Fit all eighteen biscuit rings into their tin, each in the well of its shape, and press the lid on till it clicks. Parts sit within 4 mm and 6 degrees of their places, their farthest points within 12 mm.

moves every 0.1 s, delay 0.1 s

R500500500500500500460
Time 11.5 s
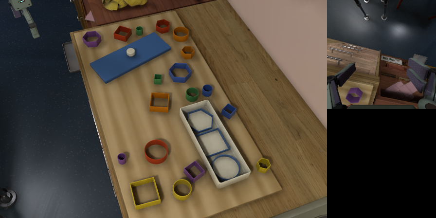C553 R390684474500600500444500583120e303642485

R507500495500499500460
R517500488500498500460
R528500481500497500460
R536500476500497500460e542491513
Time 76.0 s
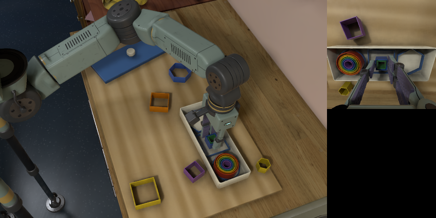C553 R534692372500600500464500593033e476650438

R495483492500496500500
R490488483500492500521
R483492470500490500500
R477495461500489500500
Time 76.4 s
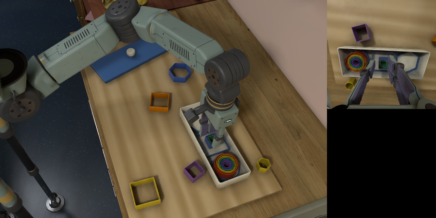C553 R531685368500600500458500591034e477647436

R477498461500489500500
R481502466500489500500
R488505479500492500500
R493506489500495500500
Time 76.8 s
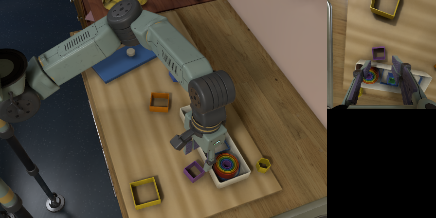C553 R522685352500600500444500583054e479644429

R497505496
R500504499
R501503500499500501500
R500501500
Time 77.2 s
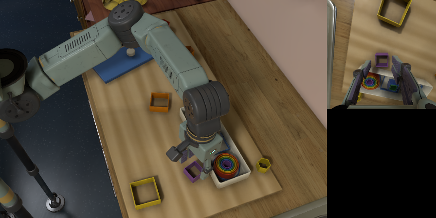C553 R520687349500600501440500580054e480644427

hold
hold
R500505501
R500510501
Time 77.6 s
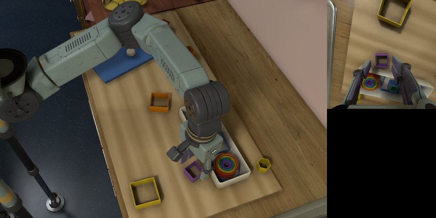C553 R520687349500600500440500580054e480645428

R500512501500499500500
R499512500500499500494
R500509500
R500505500
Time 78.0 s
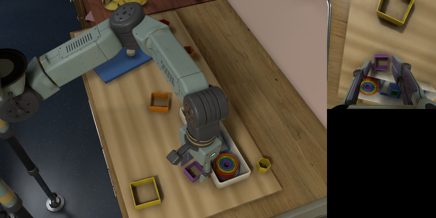C553 R520692349500600500439500579053e480647429

R500502500
hold
R500500500500500500486
hold
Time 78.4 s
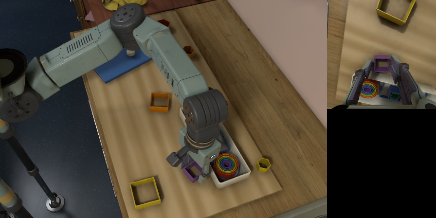C553 R520693349500600500439500579048e480647429

hold
hold
hold
hold
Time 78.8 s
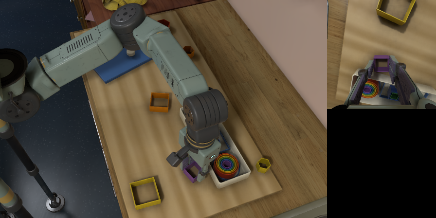C553 R520693349500600500439500579038e480647429

R500489500
R501478501500501500500
R503473505500503500500
R506475511500506500500
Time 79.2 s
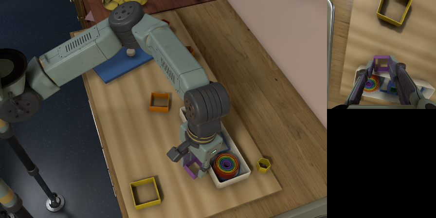C553 R521687350500600500440500580038e480645428

R513483521500508500500
R518492529500509500500
R521498534500509500500
R520501532500509499500
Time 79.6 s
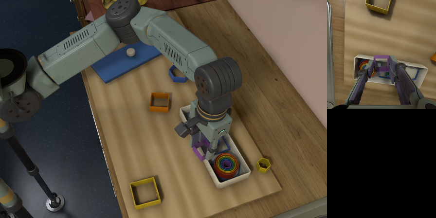C553 R528680362499600499452500588038e477644433

R517504527501509499500
R512505520501508500500
R508506512501506500500
R504505506500504500500
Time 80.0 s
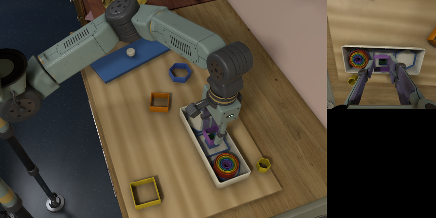C553 R534682371500600500462500593038e476647436

R501504502
R500503500
R500503500
R500502500
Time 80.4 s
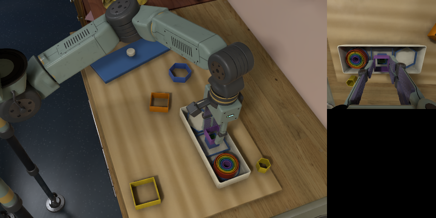C553 R534684371500600500464500593038e476647437

hold
hold
R500502501
R499504501
R499507501
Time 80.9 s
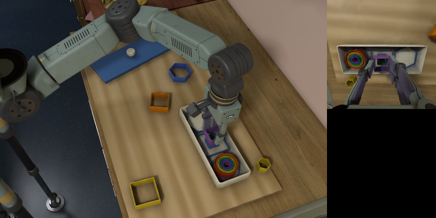C553 R534684371500600500464500593038e476648437

R500509500
R500512500
R500514500
R500512500
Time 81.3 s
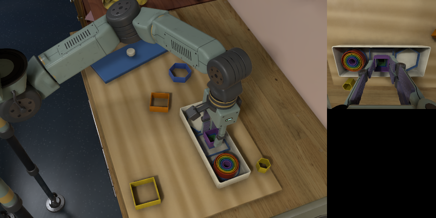C553 R534688372500600500464500593038e477650438

R500507500500500500510
R500503500500500500504
hold
hold
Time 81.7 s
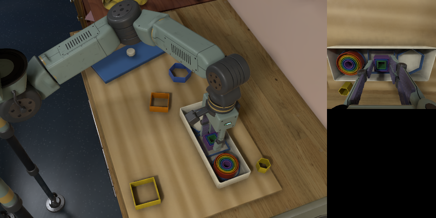C553 R534692372500600500464500593042e477652439

hold
hold
R500491500
R499483501
R495483507500497500500
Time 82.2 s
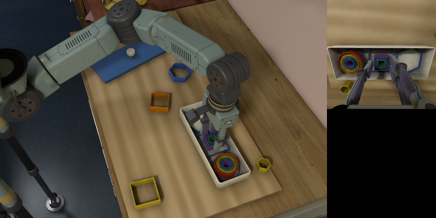C553 R534689372500600500464500593042e477651438

R490487516500494500521
R483492529500492500500
R476495540500492500500
R472497545500491500500
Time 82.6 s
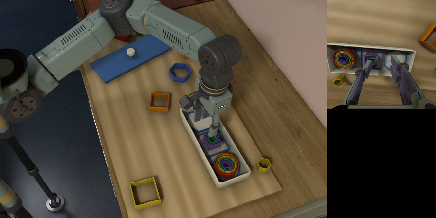C553 R528685381500600500455500589051e472648444

R472499544500491501500
R472500545500491501500
R473500544500492501500e457492531
R472501546500491501500e451485528
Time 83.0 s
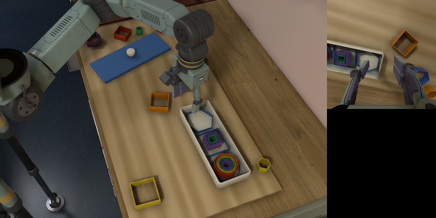C553 R514684403501600500443501582063e451647464

R472500544500491501500
R472500545500491501500
R473500544500492500500
R472500545501492500500
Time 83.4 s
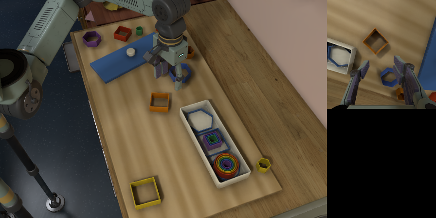C553 R504684420500600499433501575063e436646472

R473500543501492501500e454496512
R473500544500491501500e452488506
R472500545500491501500e452495506
R473500544500492500500e458504505
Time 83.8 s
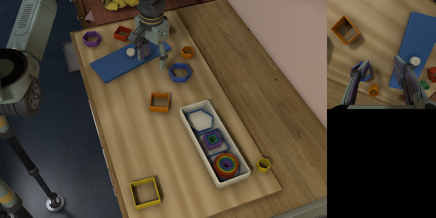C553 R490684442500600500423500564063e410646479

R474500544500492500500
R473500544501491501500e459498499
R472500545501491501500e458490494
R472500545500491500500e462495494
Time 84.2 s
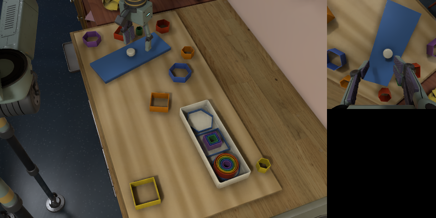C553 R479684459500600500416500555063e397647480

R473500543500491500500
R475502539501491501500
R480503532501492501500
R488504520500494500500
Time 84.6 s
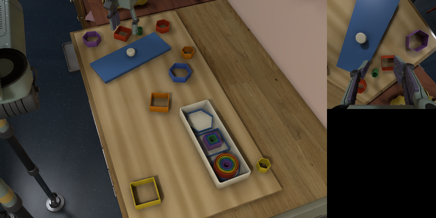C553 R467685478500600500409500542063e380648477

R494506511500496500500
R498506504
R499504501
R500502500
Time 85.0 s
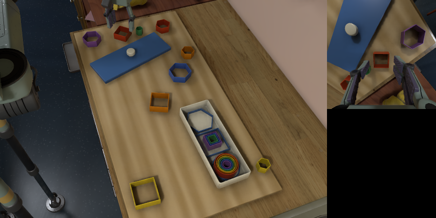C553 R465687481500600500408500539063e378649477

hold
hold
hold
R501504500
R501509500
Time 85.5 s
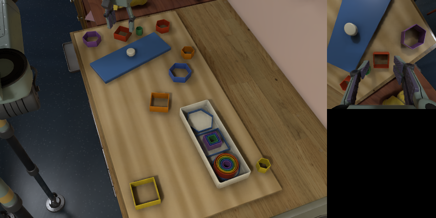C553 R466687481500600500408500539063e378649477

R500512500
R500512500500500500494
R500509500
R500505500
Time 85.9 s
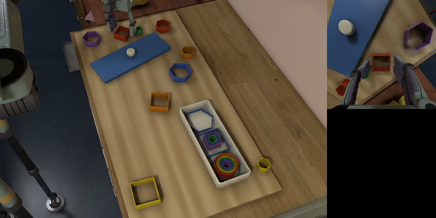C553 R466692481500600500408500539061e378652478

hold
hold
R500500500500500500486
hold
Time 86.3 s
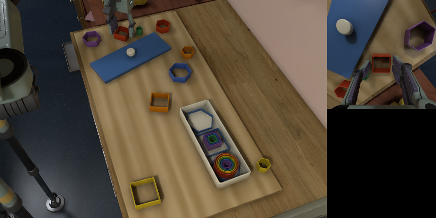C553 R466693481500600500408500539054e378652478

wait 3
R500500500500500500497
R500500500500500500497
R500500500500500500497
R500500500500500500497
R500500500500500500497
R500500500500500500497
R500500500500500500497
R500500500500500500497
R500500500500500500497
R500498500500500500497
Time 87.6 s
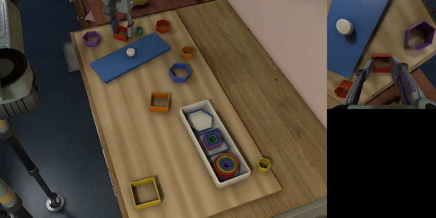C553 R466693481500600500408500539046e378652478

R500489500500500500497
R501479499500499500497
R504474493500497500497
R509475485500495500500
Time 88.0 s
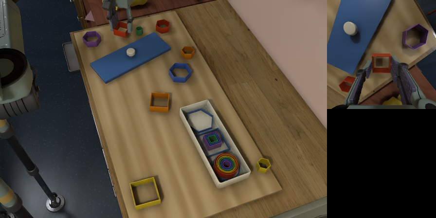C553 R466686480500600500407500537046e379648477

R518482472500493500500
R525491460500492500500e524480497
R528497455500492500500e527481497
R529499453500491500500e531483497
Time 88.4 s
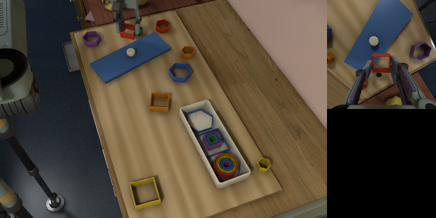C553 R476680465500600501403500526046e389640476

R528501454499491500500e533487498
R528501456499492499500e538500502
R528500456499492499500e540500500
R528501454500492500500e544501498
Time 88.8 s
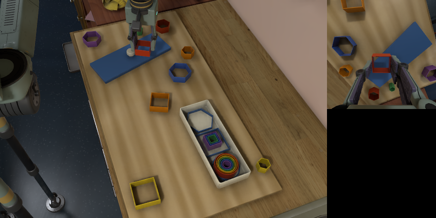C553 R489680445500600500401500513046e406637476

R528500454500492500500e546502496
R528500455499492499500e544499491
R529500455499491499500e547504490
R528501455500492500500e547503486
